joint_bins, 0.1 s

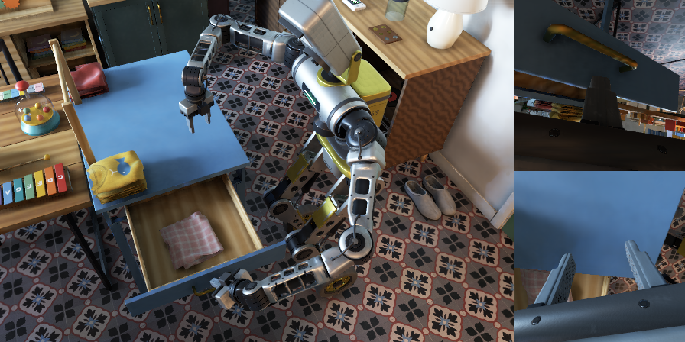R joints 93 52 -92 109 -88 90 126, 421 -211 911, 0 0 -100, -93 -36 0, 60. L joints 52 56 -71 64 132 -50 -85, 541 307 759, 37 -67 -64, 88 47 1, 0. Torso joints 352. Base. Camera 643 890 1949, -24 -60 -76, -93 37 0

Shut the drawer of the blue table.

128 129 128 128 128 128 128 140 128 128 128 128 128 128 128 0 128 128 128 128
